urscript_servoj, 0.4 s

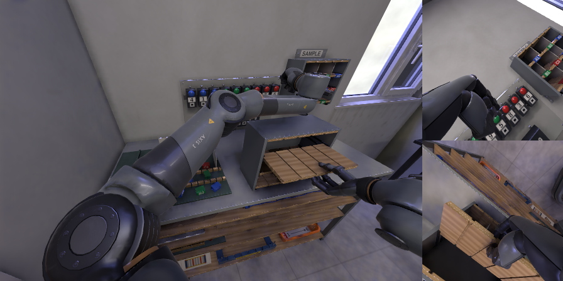R joints 83 61 -88 113 59 -21 -145, 649 34 200, 56 83 5, 6 2 -100, 7, tips 18 41 121, 25 64 125, 6 64 124, -14 64 122. L joints 104 37 -108 45 35 -65 90, 864 292 401, 51 56 -65, -53 -39 -75, 0, tips 24 -43 81, 23 -47 124, 6 -44 75, -13 -40 66. Torso joints 624. Base. Head 44 33. Camera 115 62 549, 61 58 -54, 69 -72 0
servoj([1.4472, 1.0721, -1.5335, 1.9727, 1.0306, -0.3732, -2.5320]) # right
rq_move(237) # right
set_thumb([0.018, 0.041, 0.121]) # right
set_index([0.025, 0.064, 0.125]) # right
set_middle([0.006, 0.064, 0.124]) # right
set_ring([-0.014, 0.064, 0.122]) # right
servoj([1.8088, 0.6412, -1.8913, 0.7913, 0.6163, -1.1396, 1.5784]) # left
rq_move(255) # left
set_thumb([0.024, -0.043, 0.081]) # left
set_index([0.023, -0.047, 0.124]) # left
set_middle([0.006, -0.044, 0.075]) # left
set_ring([-0.013, -0.040, 0.066]) # left
set_torso([0.624])
set_base([0.000, 0.000, 0.0000])
set_head([0.7633, 0.5749])

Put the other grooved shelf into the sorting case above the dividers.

servoj([1.4493, 1.0500, -1.5294, 1.9530, 1.0278, -0.3746, -2.5262]) # right
rq_move(255) # right
set_thumb([0.022, 0.068, 0.106]) # right
set_index([0.023, 0.044, 0.117]) # right
set_middle([0.006, 0.053, 0.119]) # right
set_ring([-0.015, 0.061, 0.121]) # right
servoj([1.8100, 0.6439, -1.8909, 0.7967, 0.6150, -1.1420, 1.5797]) # left
set_thumb([0.024, -0.044, 0.081]) # left
set_index([0.024, -0.046, 0.124]) # left
set_base([0.000, 0.000, -0.0004])
